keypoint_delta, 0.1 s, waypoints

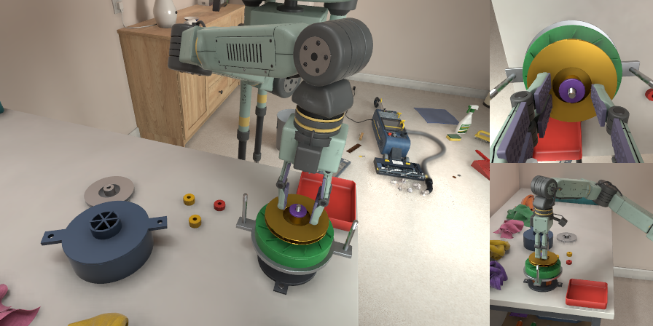R 107 339 352, 0 100 0, -93 0 36, 44. Base. Camera 489, 3 59 80, 100 -4 0

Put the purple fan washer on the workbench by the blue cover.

R499501500492500503508500496 B500499500
